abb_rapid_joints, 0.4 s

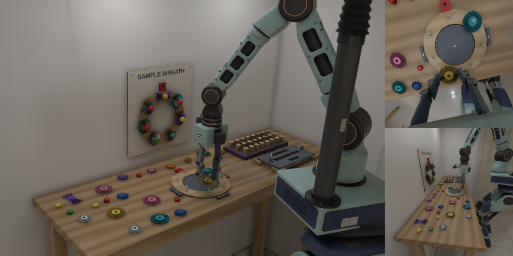R joints -37 26 12 123 -9 32 33, 301 292 855, 0 1 -100, 36 -93 -1, 54. Torso joints 328. Base. Camera -856 788 1490, 88 -33 -35, -33 -94 5
MoveAbsJ [-36.6,25.6,11.7,123.0,-8.7,32.1,33.2], vmax, fine, tool0;
g_MoveTo 54.3;
Set_torso [328.2];
Set_base [0.0,0.0,0.0];

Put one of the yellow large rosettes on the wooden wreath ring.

MoveAbsJ [-27.6,23.9,10.8,128.1,-8.8,29.0,23.9], vmax, fine, tool0;
g_MoveTo 49.6;
